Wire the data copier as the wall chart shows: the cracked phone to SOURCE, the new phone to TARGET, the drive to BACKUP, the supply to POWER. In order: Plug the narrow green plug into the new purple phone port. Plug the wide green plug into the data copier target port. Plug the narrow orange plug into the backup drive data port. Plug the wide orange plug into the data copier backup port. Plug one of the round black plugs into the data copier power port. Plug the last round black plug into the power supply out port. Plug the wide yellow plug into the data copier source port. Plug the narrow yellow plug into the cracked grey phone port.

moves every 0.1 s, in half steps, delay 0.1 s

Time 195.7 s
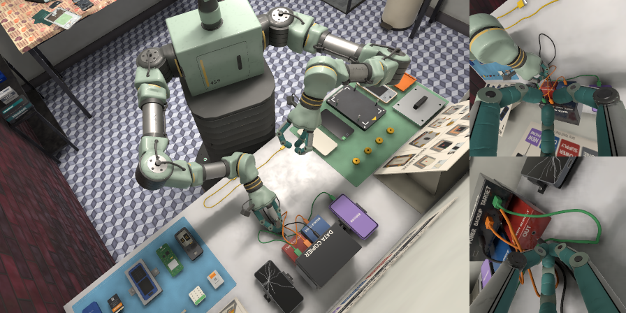C560 R507759325543558431462581545000t500496648i505505649m494504649e423690349 L522710370471587459555550567016t500516632i514492633m486492632e595688425

R507496504485518502500
hold
hold
hold
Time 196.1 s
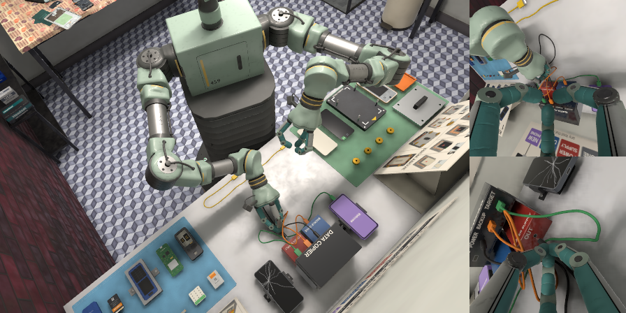C560 R508759325535553423465584542000t500496648i505505649m494504649e428694350 L522710370471587459555550567016t500516632i514492633m486492632e595688425

hold
hold
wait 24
R501498498497502501500
R502500497496502500500
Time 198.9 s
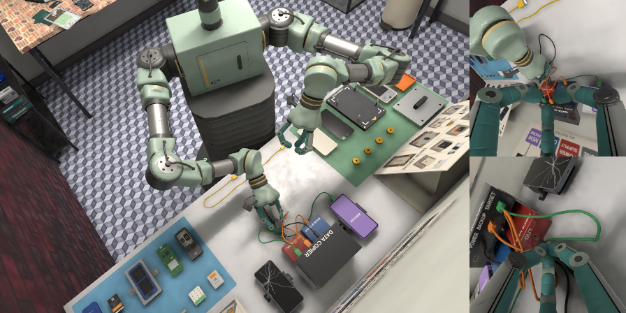C560 R508758325535553423465584542000t500496648i505505649m494504649e428694350 L522710370471587459555550567016t500516632i514492633m486492632e595688425

R503500495
R504500493
R504498493
R504498493
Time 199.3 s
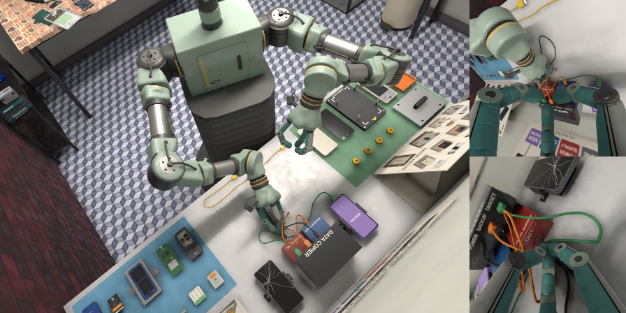C560 R508759324535551421466585540000t500496648i505505649m494504649e430695351 L522710370471587459555550567016t500516632i514492633m486492632e595688425

R503496495t500518490i478486484m520488486
R504496493t500513493i484489490m514491491
R504496493t500515492i482488488m516489489
R505496492t500513493i484489489m514490490
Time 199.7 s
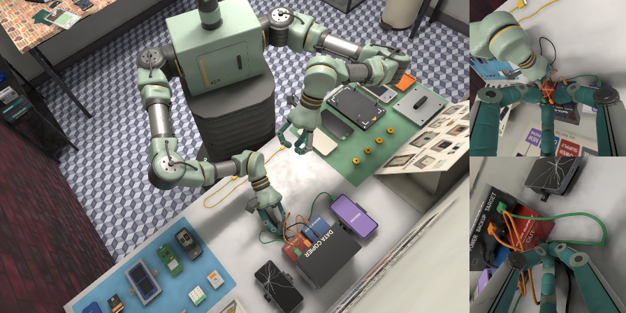C560 R509759323535551422466585540000t500496648i505505649m494505649e430694351 L522710371471587459555550567016t500516632i514492633m486492632e595688425

Rt500510495i487491492m510492493
hold
hold
R503492492
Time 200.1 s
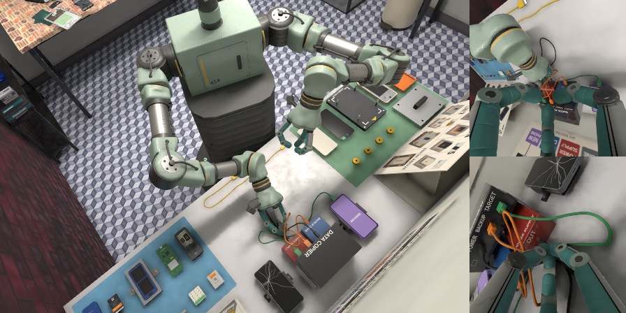C560 R510759322535552422466585541000t500496648i505506650m494506648e431694351 L522710371471587459555550567016t500516632i514492633m486492632e595688425

R504492490
R505490489
R506490487
R507490485
